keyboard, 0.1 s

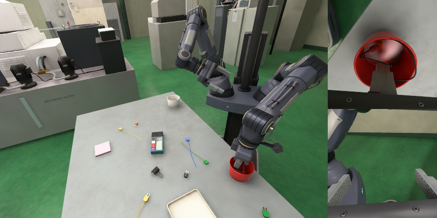R 260 315 681, 83 45 -33, -49 33 -80, 110. L 253 554 404, -11 99 2, -53 -4 -84, 0. Base. Camera 601, -4 54 84, 100 8 0

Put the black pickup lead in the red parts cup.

L> d1 f5 w1 e8
